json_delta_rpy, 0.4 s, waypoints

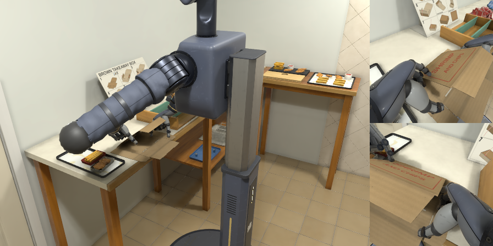R 350 -94 883, -19 45 -87, 98 13 -15, 57, tips 15 -2 124, 15 96 125, 6 43 74, -10 40 66, -22 39 59. L 376 86 939, -32 -47 -82, -88 48 7, 49, tips 15 -3 125, 15 -91 125, 6 -43 74, -10 -40 66, -21 -40 59. Base. Camera -468 1006 1591, 47 -77 -43, -86 -51 -2

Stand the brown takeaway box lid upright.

{"right": {"position": {"x": -1.3, "y": -1.4, "z": -8.6}, "rotation": {"roll": -0.7, "pitch": 1.9, "yaw": 0.0}, "thumb": {"thumb_x": -0.3, "thumb_y": 0.4, "thumb_z": -0.4}, "index": {"index_x": -1.9, "index_y": 0.2, "index_z": -0.5}, "middle": {"middle_x": 0.0, "middle_y": -0.5, "middle_z": 0.2}, "ring": {"ring_x": 0.0, "ring_y": 0.0, "ring_z": 0.1}, "little": {"little_x": 0.2, "little_y": 0.0, "little_z": 0.0}}, "left": {"position": {"x": 16.1, "y": 0.8, "z": 2.8}, "rotation": {"roll": 0.0, "pitch": 0.0, "yaw": -0.5}, "thumb": {"thumb_x": 0.0, "thumb_y": 0.1, "thumb_z": 0.0}, "index": {"index_x": -0.1, "index_y": 0.7, "index_z": 0.1}, "middle": {"middle_x": -0.7, "middle_y": 0.0, "middle_z": -0.2}, "little": {"little_x": 0.3, "little_y": 0.0, "little_z": 0.1}}, "base": {"forward": 0.1, "left": 0.0, "turn_left": 0.0}}
